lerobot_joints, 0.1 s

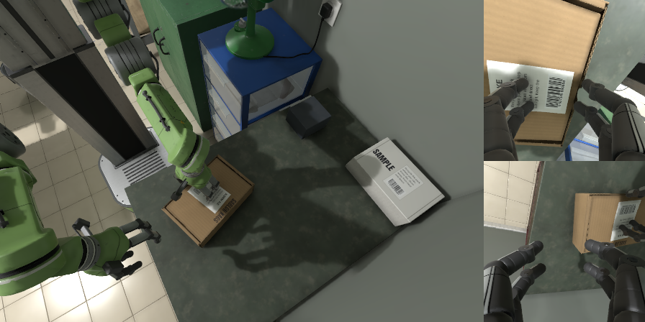R joints -10 33 31 44 63 -126 -46, 648 -22 181, 6 33 -94, -26 92 30, 55, tips 18 -36 147, 18 36 146, -18 36 147, -18 -36 147. L joints -1 5 64 29 49 -129 74, 548 174 95, -9 -4 -99, -90 -43 10, 72, tips 18 32 150, 18 -57 147, -18 -53 148, -18 22 149. Torso joints 753. Base. Camera 821 137 799, -33 26 -91, 57 82 2
{"right_j1.pos": -9.7, "right_j2.pos": 33.3, "right_j3.pos": 30.9, "right_j4.pos": 44.2, "right_j5.pos": 63.1, "right_j6.pos": -126.0, "right_j7.pos": -45.9, "right_grip.pos": 44, "right_thumb_x.pos": 18.4, "right_thumb_y.pos": -35.8, "right_thumb_z.pos": 146.8, "right_index_x.pos": 18.4, "right_index_y.pos": 35.6, "right_index_z.pos": 146.4, "right_middle_x.pos": -18.4, "right_middle_y.pos": 36.1, "right_middle_z.pos": 146.6, "right_ring_x.pos": -18.4, "right_ring_y.pos": -35.9, "right_ring_z.pos": 147.0, "left_j1.pos": -1.4, "left_j2.pos": 4.6, "left_j3.pos": 63.6, "left_j4.pos": 29.2, "left_j5.pos": 49.0, "left_j6.pos": -128.8, "left_j7.pos": 73.8, "left_grip.pos": 57, "left_thumb_x.pos": 17.9, "left_thumb_y.pos": 31.6, "left_thumb_z.pos": 150.3, "left_index_x.pos": 18.4, "left_index_y.pos": -56.6, "left_index_z.pos": 146.8, "left_middle_x.pos": -18.4, "left_middle_y.pos": -52.5, "left_middle_z.pos": 147.7, "left_ring_x.pos": -18.4, "left_ring_y.pos": 22.1, "left_ring_z.pos": 149.2, "t1.pos": 752.7, "forward.pos": 0.0, "left.pos": 0.0, "turn_left.pos": 0.0}

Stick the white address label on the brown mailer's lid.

{"right_j1.pos": -9.7, "right_j2.pos": 33.6, "right_j3.pos": 30.7, "right_j4.pos": 44.0, "right_j5.pos": 63.0, "right_j6.pos": -125.9, "right_j7.pos": -46.0, "right_grip.pos": 44, "right_thumb_x.pos": 18.4, "right_thumb_y.pos": -35.7, "right_thumb_z.pos": 146.9, "right_index_x.pos": 18.4, "right_index_y.pos": 35.0, "right_index_z.pos": 146.4, "right_middle_x.pos": -18.4, "right_middle_y.pos": 36.2, "right_middle_z.pos": 146.6, "right_ring_x.pos": -18.4, "right_ring_y.pos": -36.2, "right_ring_z.pos": 147.3, "left_j1.pos": -1.2, "left_j2.pos": 5.3, "left_j3.pos": 62.6, "left_j4.pos": 28.7, "left_j5.pos": 49.1, "left_j6.pos": -128.5, "left_j7.pos": 73.4, "left_grip.pos": 56, "left_thumb_x.pos": 17.9, "left_thumb_y.pos": 46.3, "left_thumb_z.pos": 148.8, "left_index_x.pos": 18.4, "left_index_y.pos": -39.2, "left_index_z.pos": 147.3, "left_middle_x.pos": -18.4, "left_middle_y.pos": -60.0, "left_middle_z.pos": 146.2, "left_ring_x.pos": -18.4, "left_ring_y.pos": 37.5, "left_ring_z.pos": 149.5, "t1.pos": 752.4, "forward.pos": 0.0, "left.pos": 0.0, "turn_left.pos": 0.0}
